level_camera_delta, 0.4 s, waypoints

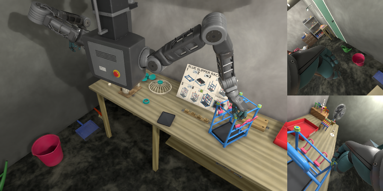R 511 784 762, 0 100 0, 65 0 -76, 9, tips 13 35 124, 23 56 124, 7 62 125, -10 43 55. L -544 625 1368, -1 100 0, 77 1 63, 26, tips 15 -26 124, 24 -68 126, 6 -67 125, -10 -40 66. Base. Camera 1078, -2 63 78, 100 3 0

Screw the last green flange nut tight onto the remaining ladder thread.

R499500500500524500491t506513497i499497499m499492497r500500500 L500500500500500500501t500501500i500499500m500499500r500500500 B500500500
